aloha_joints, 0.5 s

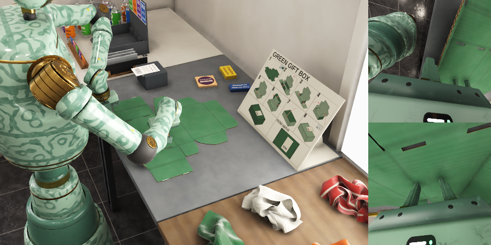R joints 42 18 -65 81 82 -71 -23, 430 11 838, 1 52 -85, -100 1 -1, 48. L joints 83 25 -129 130 67 -81 53, 260 111 879, 13 -1 -99, 99 0 13, 0. Torso joints 412. Base. Camera -76 -1302 1903, 34 73 -59, 90 -43 -1
[1.451, 0.432, -2.250, 2.265, 1.177, -1.417, 0.929, 0.00, 0.738, 0.322, -1.143, 1.413, 1.430, -1.231, -0.394, 0.44, 0.412, 0.000, 0.000, 0.000]

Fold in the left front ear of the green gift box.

[1.260, 0.861, -2.178, 2.373, 0.975, -1.446, 0.660, 0.00, 0.731, 0.316, -1.149, 1.398, 1.414, -1.223, -0.404, 0.44, 0.412, 0.000, 0.000, 0.000]
